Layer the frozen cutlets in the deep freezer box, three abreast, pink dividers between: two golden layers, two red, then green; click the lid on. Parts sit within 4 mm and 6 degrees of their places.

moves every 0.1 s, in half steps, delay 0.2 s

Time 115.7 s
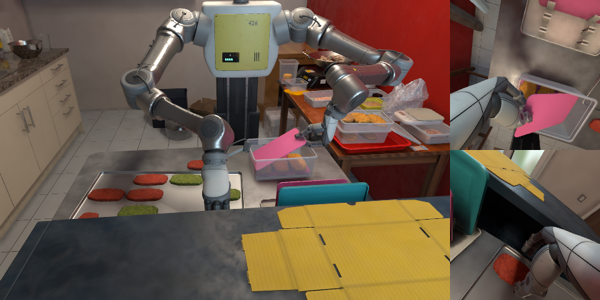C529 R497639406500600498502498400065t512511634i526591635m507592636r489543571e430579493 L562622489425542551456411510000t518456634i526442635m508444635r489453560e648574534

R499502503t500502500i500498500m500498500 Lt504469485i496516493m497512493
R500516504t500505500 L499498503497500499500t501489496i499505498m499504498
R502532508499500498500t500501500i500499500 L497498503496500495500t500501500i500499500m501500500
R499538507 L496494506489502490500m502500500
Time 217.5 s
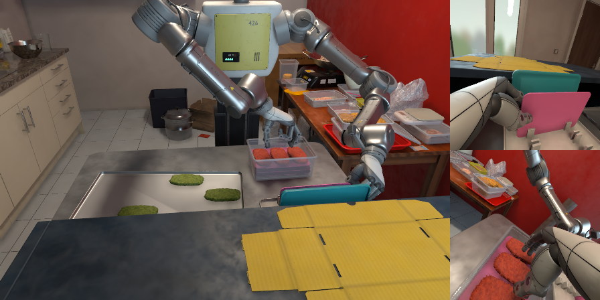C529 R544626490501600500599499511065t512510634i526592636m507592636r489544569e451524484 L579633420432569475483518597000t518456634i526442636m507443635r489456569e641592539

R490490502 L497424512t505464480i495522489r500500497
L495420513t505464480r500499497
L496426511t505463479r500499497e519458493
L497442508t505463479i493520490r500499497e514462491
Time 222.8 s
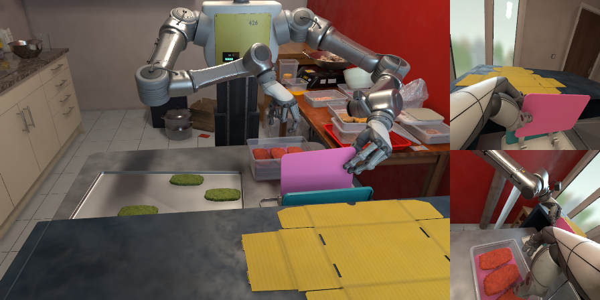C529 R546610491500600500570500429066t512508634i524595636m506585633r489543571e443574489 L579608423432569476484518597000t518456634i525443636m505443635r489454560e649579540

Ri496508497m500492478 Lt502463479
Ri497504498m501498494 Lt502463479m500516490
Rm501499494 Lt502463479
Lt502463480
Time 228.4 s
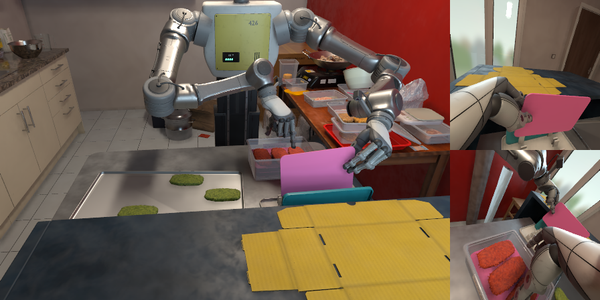C529 R546623491500600499555499417073t509490633i518612634m506547586r489543571e445585493 L579608423432569476484518597000t518456634i525443636m508443635r489454560e649579540

Rm502541513 Lt496464480m499515491
Rm502520501 Lt496464480m500517489
Lt496464480m502518488
R496498502t500502501m500501500 Lt496464480m499515491
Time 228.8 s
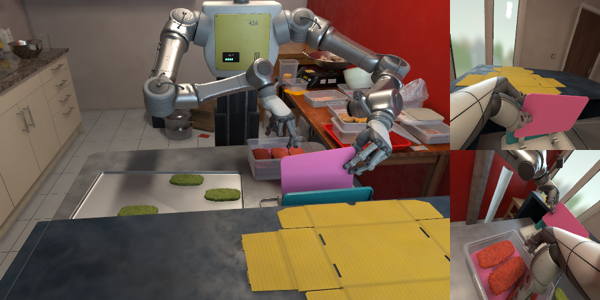C529 R546623491500600499555499417102t509490633i525613635m506605636r489543571e445586493 L579608423432569476484518597000t518456634i525443636m503444635r489454560e649579540

R481496498500502500500t501506500i500497500m500494499 L497482503t496464480m498513493
R462496493500508500500t501509500i500494500m500491499 L497460503t496464480m498511494
R438496485499514498500t502509501i501492500m500490500 L495438509504498500500t496464480m498512493
R419496478499518498500t501505499i501494499m500495500e431496512 L493426519513498499500t496464481m499515492
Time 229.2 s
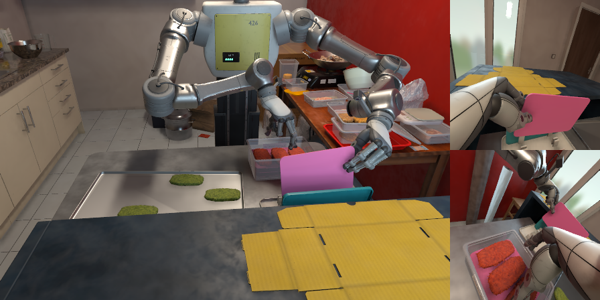C529 R546623491500600499555499417103t509491633i525611635m507610636r489543571e444585494 L579608423432569476484518597000t518456634i525443636m509444634r489454560e649578540

R409498465500522500500i500499499m500495500e423490514 L493442532523496498500t496465481m497513493
R409498452500524500500t500502499i500497499e424488517 L491470544531494496500t496465481m496512494
R412500439498524501500t500501500i500499500m500499500e428486520 L490492551537492498500t496465481m497513493
R416504433498524501500t500507500i500496500m500496500r500500498e432484520 L491496553539492498500t496465481m498515492
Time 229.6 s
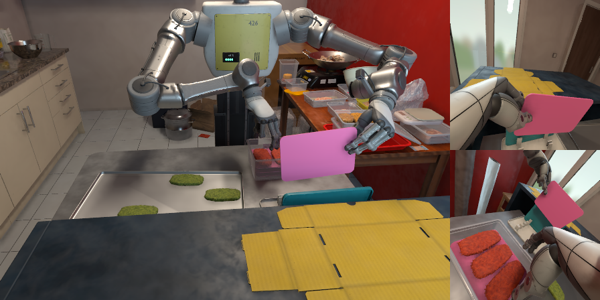C529 R530622485501600499544499410083t510501634i526601636m507599635r489543571e431585496 L579595426432571480482510598000t518455633i525443636m509442635r489454560e653568539

R421508429498526501500t500502500i500498500m500500501r500500501 L491498553539494498500t495465481m499516491
R424514425500526500500m500501500r500500501 L489498553539494498500t495465481
R431524422500526500500 L490498551539494498500t495464481m501518490
R442536421498524501500 L490498551540494497500t495464480m503518488
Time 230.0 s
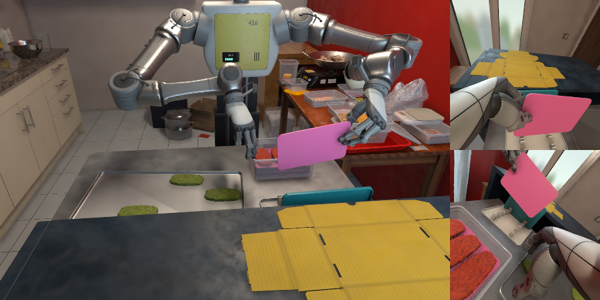C529 R513623471501600499528498404075t511506634i526597635m507596635r489543570e416582501 L577594437434575496476484596000t518456633i525443636m504443635r489454560e655559539

R455544426498522501500e493508508 L490500551540494497500t495464480m502517489
R466546436498520501500e502510504 L491500553538494496500t495464480m500515491
R478544457497514499500 L491504553539492498500t495464480m499513492
R490540478497508499500 L492508554539492498500t495464481m499512494
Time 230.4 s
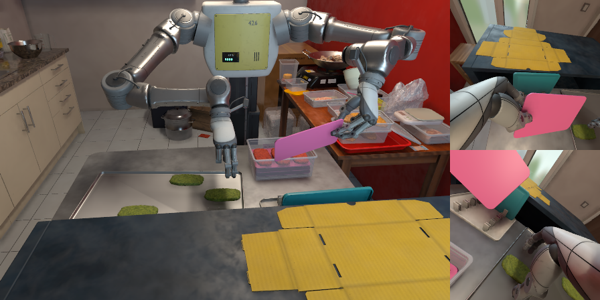C529 R501630455501600499511499401077t511505634i526597635m507598635r489543571e411583504 L576595448435575514471459587000t517456633i525443636m506444634r489454560e655552537

R497530495 L490512555539492498500t495464481m497509496
R500516500 L490514555539492498500t495464480
R499506503 L488520556539490499500t495464480m496511494
L488524556539490499500t495464481m497513493
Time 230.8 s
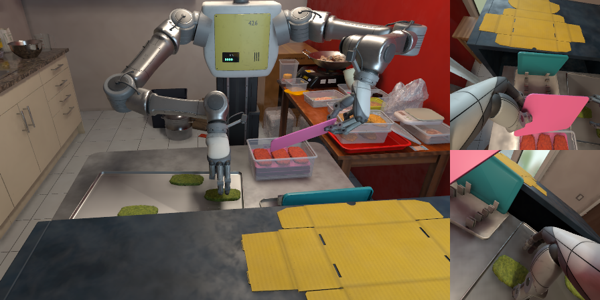C529 R498639448501600499503499400077t511505634i526597635m507598635r489543571e412587505 L574596460435570529465438571000t518456633i525443636m510443635r489454560e654549535

L490526555539490498500t494465481m498514492e491498486
L490526555537490498500t494464481m499515491
L491524557538488500500t494464481
L489526558538488500500t494464481m498514493
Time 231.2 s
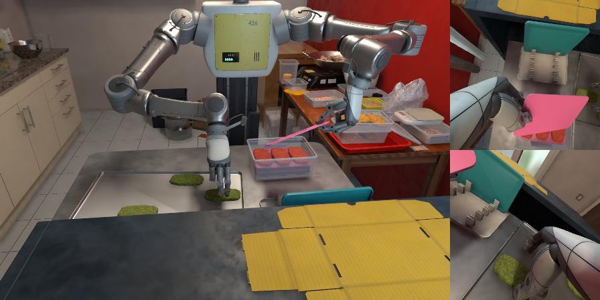C529 R498640448501600498504498400077t511505634i526597635m507598635r489543571e412587505 L573600470433562541460424551000t518456633i525443636m506443635r489454560e653548534

L490524555535490499500t494464481m497512494
L492522550532492498500t494464481m499515492
L493516538526494499500t494464480m501517489
L494512529520494500500t494464481m500515491
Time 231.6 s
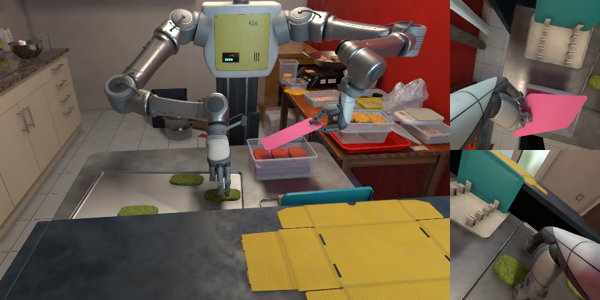C529 R498639448501600498504498400077t511505634i526597635m507598635r489543571e412587505 L571606484429549551456413523000t518456633i525443636m504444635r489454560e653549534

L496508520513496500500t494464481m498512493
L497504512t494464480m499514492
L498502505502500499500t494464481m500516491
L497500503t493464481m499514492
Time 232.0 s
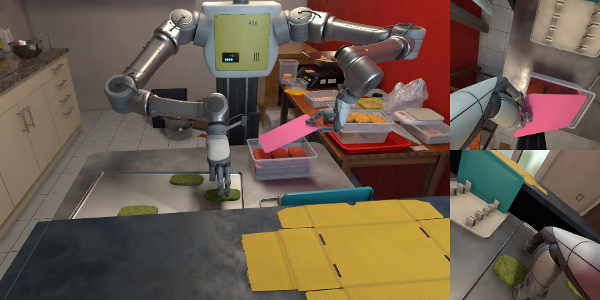C529 R498639448501600498504498400077t511505634i526597635m507598635r489543571e412587505 L570609490427542554455411508000t518456633i525443636m505444635r489454560e652551533

Lt493464481m498513493
Lt493464481m497511495
Lt493464481m497512494
L490508502503500501500t493464481m499515491
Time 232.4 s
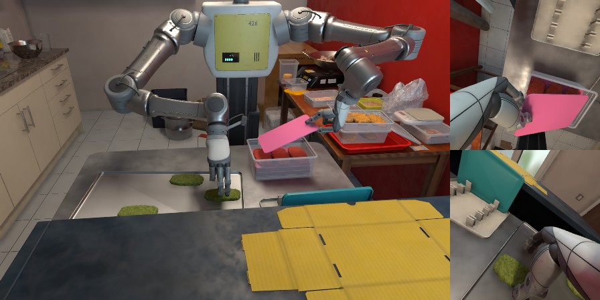C529 R498639448501600498504498400077t511505634i526597635m507598635r489543571e412587505 L569609491427541555455411507000t518456633i525443636m508444635r489454560e652551533

L478524501505500502500t493464481
L476538500504500505500t493464481m500516491
L482542499t493464481m499514492
L492536502499500503500t493464481
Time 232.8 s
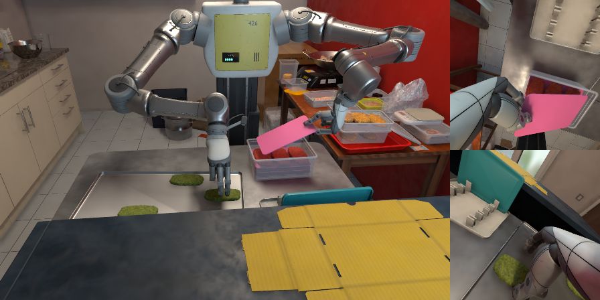C529 R498639448501600498504498400077t511505634i526597635m507598635r489543571e412587505 L568611491427540555455411505000t518456633i525443636m506444635r489454560e651553532

R499498503 L495528504t493464481
L497516503t494464481i494522489m497510495
L499506503500500500500t494464481
Lt493464481i494522489m497512494
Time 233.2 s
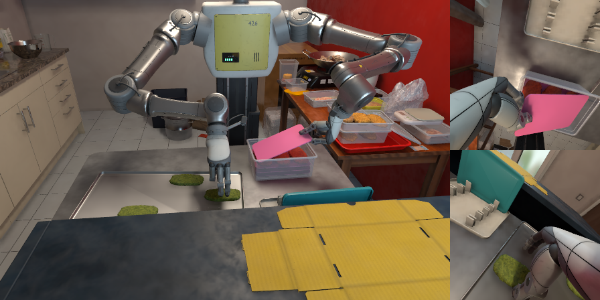C529 R498640448501600498504498400077t511505634i526597635m507598635r489543571e412587505 L565619490426538556457410504000t517456633i525443636m509444635r489454560e650559531

Lt493464481i493521489m497514492
Rt500501500i500499500m500499500 Lt498468484i494519491m497513493
R500514504t501505500i500495500m500496500 L499496503497500499500t496485494i498509496m497506497
R499534507499502503500i500494500m500495500 L497496503497500497500t500501500i501500500m499500500
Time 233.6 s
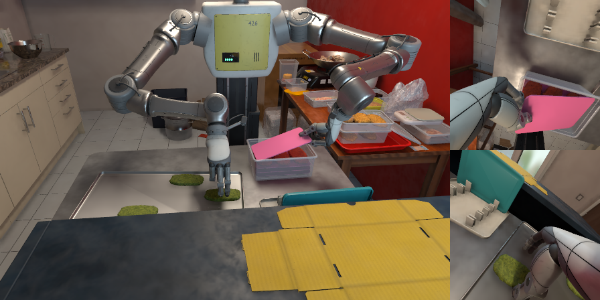C529 R498640448501600498504498400077t511505634i526597635m507598635r489543571e412587505 L565620490426538556457410504000t518456633i526444635m510443635r489454560e649559530

R498542505t501505500i500494500m500495500 L495496504490502492500i501500500m500499500
R497536503t501505500i500495500m500495500e507514506 L494496505480506485500i501500500m501499500
R499524503t501505500i500495500m500495500e503506503 L493496508474506481500t500500499i500499500m500499500
R499514503t501505500i500495500m500495500 L493498510471506480500t500501499i500499499m500498500
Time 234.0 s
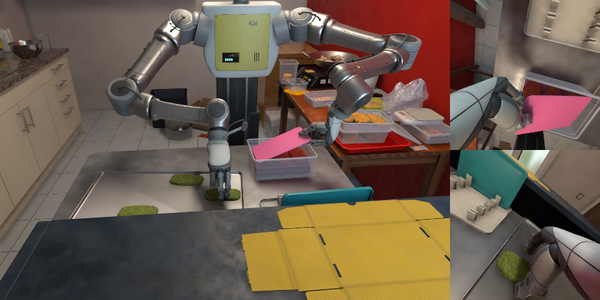C529 R498644449500600498503498400068t512509634i526592635m507594635r489543571e413591507 L565620490427540555456411506000t517458634i526443636m509442636r489454560e650558531

Rt500499500i500495500m500495500 L496506511471506480500t499505500i500494499m500493500r500501502
R497502503t500499500i500500501m500495500 L501514511471508480500t499508501i501490500m499492500r500502505
Rt500502500i500499500m500499500 L522510510481506487500t499506501i500491500r500503507
Rt500507500i500498500m500499500r500500498 L553498511490502493500t500502501i498496500m498498500r500501506
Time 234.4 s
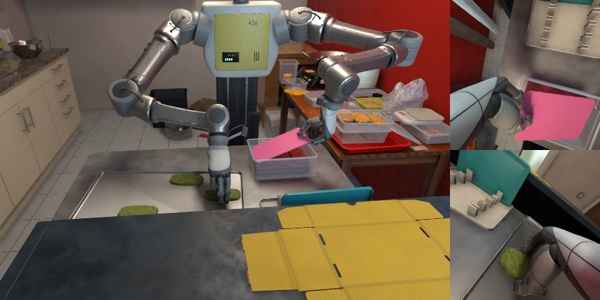C529 R498649449500600498503498400057t512513634i526586635m507587635r489543571e413591507 L565621491437561548444422527006t517460633i527439635m509438636r489454561e650556531

Rt501508500i500496499m500498499r500500497 L567476511i498501500r500500505
R499502503t501509500r500500497 L560452510
Rt501509500m500497500r500500497 L542448505i500502500r500500502
Rt501508500m500497500r500500497 L526462503
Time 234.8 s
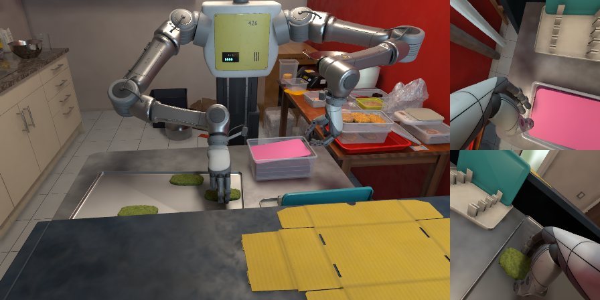C529 R498649449500600498503498400057t512513634i526586635m507586635r489544570e413591507 L574622493443570543440428535018t516466635i526431635m507433636r489456569e655552538

Rt501508500r500500497 L512478503
Rt501508499i499496500r500500497 L505488502
L503492501
Rt501508499r500501498
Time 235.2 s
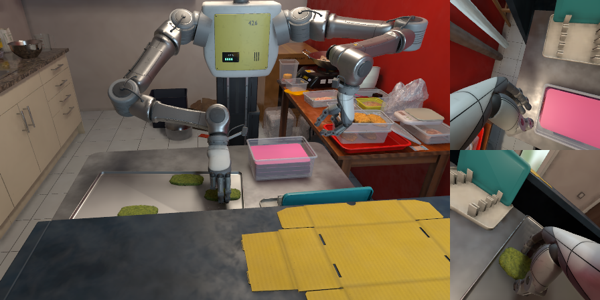C529 R498649449500600498503498400056t512513634i526586635m507586635r489544566e413591507 L581614494443570543440428535016t516465635i526433635m507433636r489456571e659546543

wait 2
Rt500506500i500498500m500498500
Rt500501500i500499500m500499500
Rt500499500i500501500m500501500
hold
Rt500499500i500501500m500501500
Rt500498500i500501500m500501500
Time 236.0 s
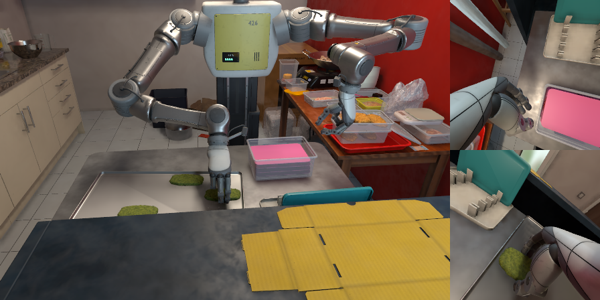C529 R498649449499600498503498400058t512512633i526586635m507587635r489545563e413591507 L581613494443569543440428535016t516465635i526433635m507433636r489456571e659545543

Rt499495500i500504500m500504500
hold
Rt499494500
Rt499494500
Rt499493500
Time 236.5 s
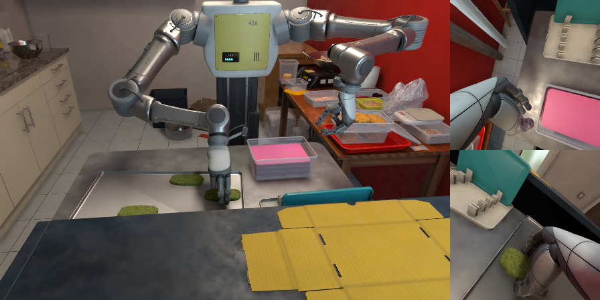C529 R498649449500600498503498400063t512511633i526591635m507591635r489545563e413591507 L581613494443569543440428535016t516465635i526433635m507433636r489456571e659545543

hold
R497498503t499494500
R497488503
R497474503t500498500r500500501
R499462503t501504500i500501500m500501500r500499504
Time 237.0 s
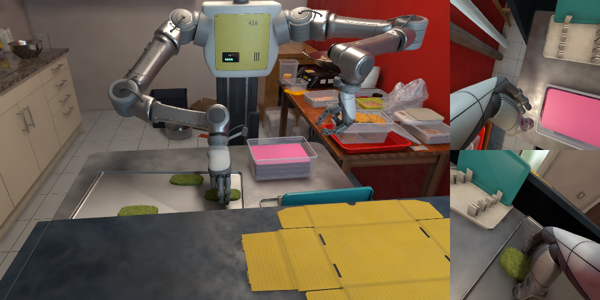C529 R498649449499600498503498400069t511505634i526591635m507591635r489545563e413591507 L581613494443569543440428535016t516465635i526433635m507433636r489456571e659545543

R498462501t501505500r500499506
R498476501t501505500r500499506
hold
R499498503r500500502
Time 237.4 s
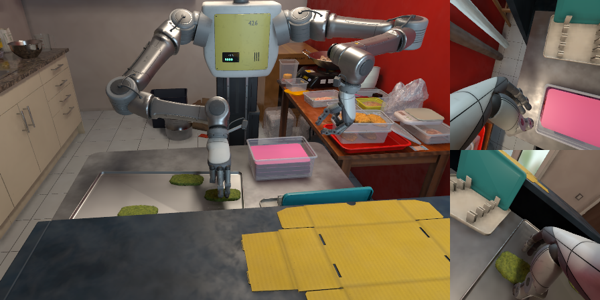C529 R498642449500600498503498400067t512508634i526591635m507592635r489543568e413589506 L581613494443569543440428535016t516465635i526433635m507433636r489456571e659545543

hold
R499492503t500503500i500498500m500497500r500500501
R499472503t501507501i500494500m500494500
R502452504500496500500t501509501i500491500m500491500e496472486
R510442511500488500500t501504500i500495500m500495500e495466485
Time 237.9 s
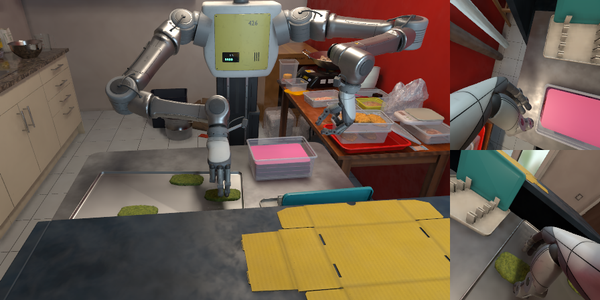C529 R498642449499600498503498400065t512510634i526591635m507592635r489543571e412589506 L581613494443569543440428535016t516465635i526433635m507433636r489456571e659545543

R517448518500480500500t501503500i500495500m500495500e494468487
R526468528500472500500t500500499i500499500m500499500e496478491
R536486534500464500500t500505499i500497499m500497499r500500499e497486495
R539494537500462500500t500501500i500499500m500499500r500501500e497488495
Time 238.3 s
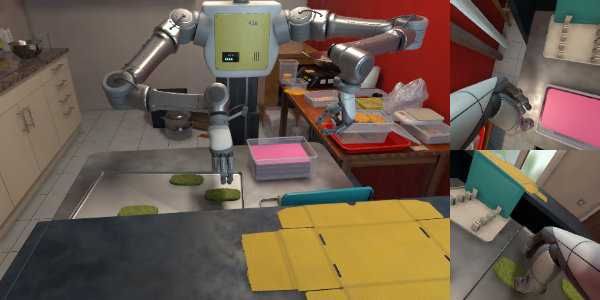C529 R500631451500600498510498401049t513518634i526583635m507583635r489543571e411583504 L581613494443569543440428535016t516465635i526433635m507433636r489456571e659545543

R536494536499462498500t500501500i500499500r500501500
R536494536501460497500t500504500i500497500m500497500r500500499
R536492536502460499500t500501500i500499500m500499500r500499500
R536492536500462500500i500501500
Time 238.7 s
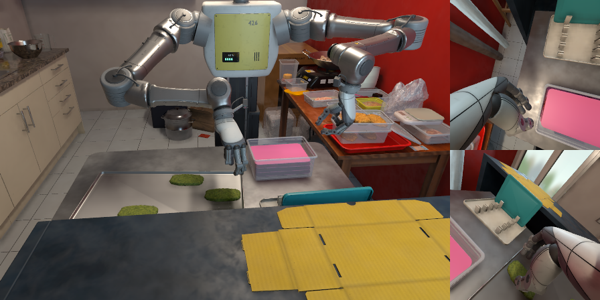C529 R507629457500600497533497406044t514520634i526581635m507581635r489544571e411580502 L581613494443569543440428535016t516465635i526433635m507433636r489456571e659545543

R537494538500462500500m500501500r500500501
R536494536502462499500m500501500
R536494536502460499500
R536494536501462497500
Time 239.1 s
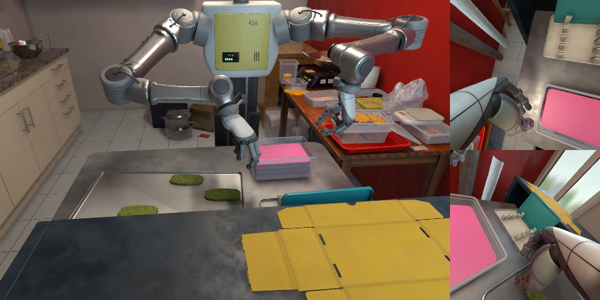C529 R516628465501600497561498421042t514521634i526581635m507580635r489543571e412578501 L581613494443569543440428535016t516465635i526433635m507433636r489456571e659545543

R536494536501462497500
R536494536500462500500e519472480
R538494535500460500500
R538492535502460499500
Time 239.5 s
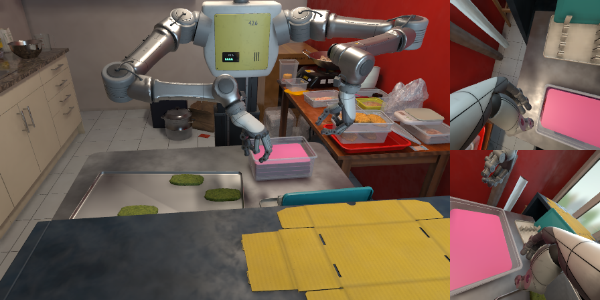C529 R523627471502600498578498438043t514521634i526581635m507580635r489543571e414574498 L581613494443569543440428535016t516465635i526433635m507433636r489456571e659545543

R536492536502462499500
R536492536499462498500
R536494536499462498500
R536494536502462499500
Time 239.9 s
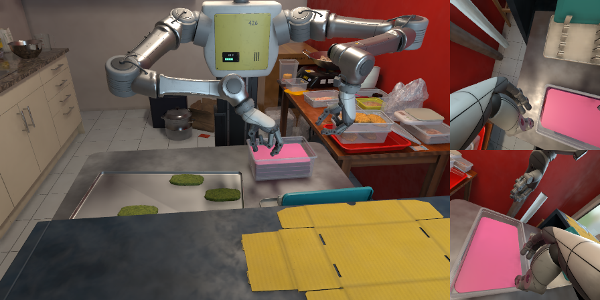C529 R532626479502600499594498466043t514521634i526581635m507581635r489543571e419568494 L581613494443569543440428535016t516465635i526433635m507433636r489456571e659545543

R536494536502462499500
R536494536500462500500
R532500531500466500500
R522520523500476500500
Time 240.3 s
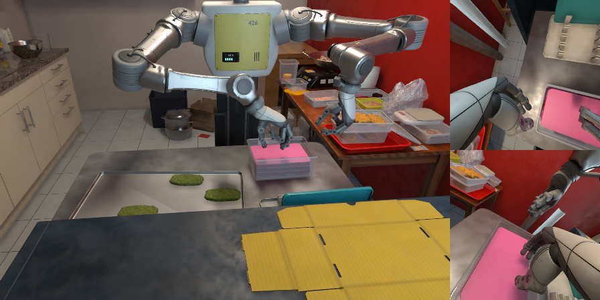C529 R539626485502600499599498489043t514521634i526581635m507581635r489543571e427562489 L581613494443569543440428535016t516465635i526433635m507433636r489456571e659545543

R511536515502486499500
R502536508
R497528503
R496520502
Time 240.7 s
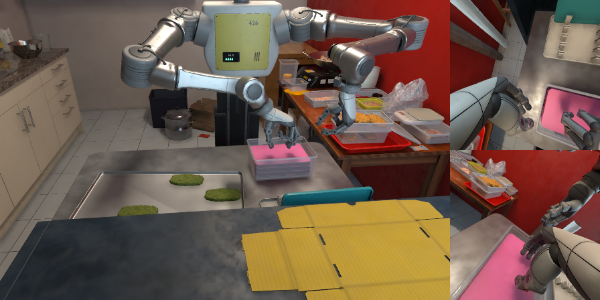C529 R546629491502600500599498511043t514521634i526581635m507581635r489543571e434560487 L581613494443569543440428535016t516465635i526433635m507433636r489456571e659545543

R499514503
R501508502
R503504501
R503504501
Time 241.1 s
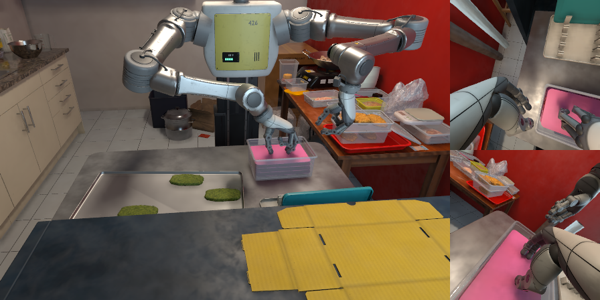C529 R546634491502600501599498512043t514521634i526581635m507581635r489543571e435563487 L581613494443569543440428535016t516465635i526433635m507433636r489456571e659545543

R503500501
R500490500t500503501e503488497
R500474500e502476495
R496454502t500501500
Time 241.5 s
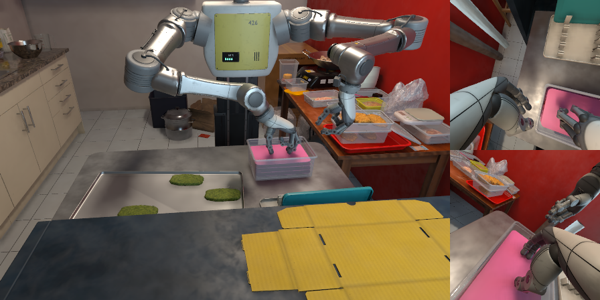C529 R547634491502600500599498512045t513519634i526581635m507581635r489543571e436563487 L581613494443569543440428535016t516465635i526433635m507433636r489456571e659545543

R493446503
R486454502499500503500
R482468504t500499500
R485480500499500503500
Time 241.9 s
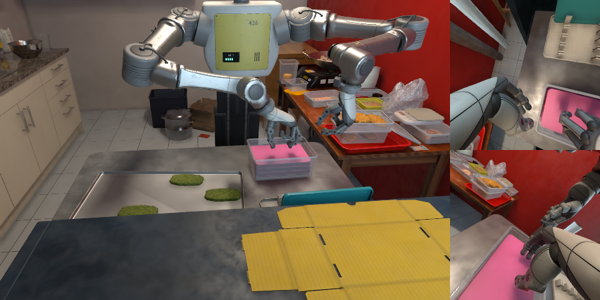C529 R547626490502600500599498512043t514522634i526581635m507581635r489543571e435557486 L581613494443569543440428535016t516465635i526433635m507433636r489456571e659545543

R492490502
R496496502
hold
hold
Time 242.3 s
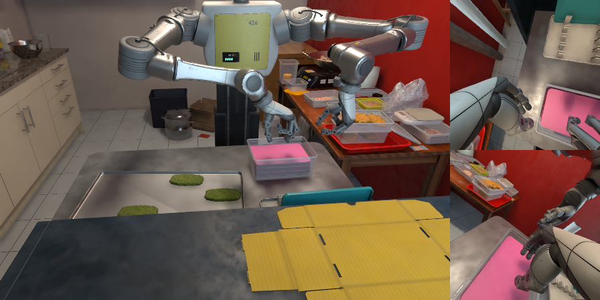C529 R544622490501600500599499512043t514521634i526581635m507581635r489543571e433553486 L581613494443569543440428535016t516465635i526433635m507433636r489456571e659545543

R489500496500508500500t500498500i500502500m500503500
R481502487500518500500t499494500i500506500m500506500
R470506478500526500500t499491500i500509500m500509500
R466508474500532500500t498490500i500510500m500510500
R462508471499536498500t498489500i500510500m500510500
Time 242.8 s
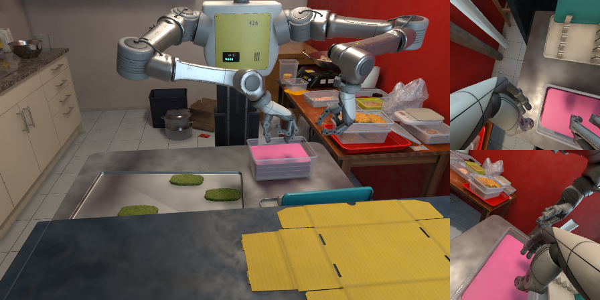C529 R543622489500600500600500506049t513519634i526583635m507584635r489543571e431554487 L581613494443569543440428535016t516465635i526433635m507433636r489456571e659545543

R460508470499540498500i500507500m500507500
R459508468498540501500i500504500m500504500
R458510466498540501500
R461510467497540499500
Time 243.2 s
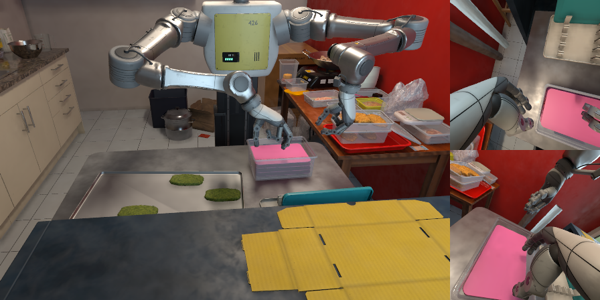C529 R535624483501600500598499480074t511506634i526596635m507596635r489543571e422561491 L581613494443569543440428535016t516465635i526433635m507433636r489456571e659545543

R461510467499540498500
R459508468500538500500
R459508468498538501500
R459510468498540501500e484520514
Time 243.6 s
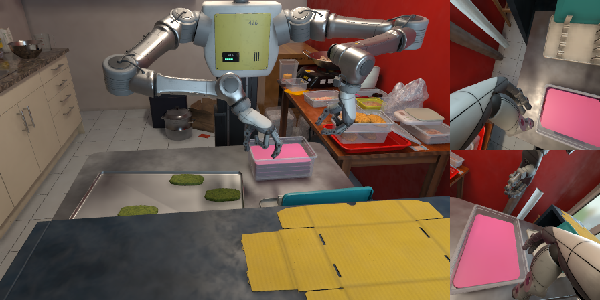C529 R527626475501600499588499453077t511504634i526597635m507597635r489543571e416569495 L581613494443569543440428535016t516465635i526433635m507433636r489456571e659545543

R461508467498540501500
R461508467500540500500
R461508467499540498500
R461510467498540501500
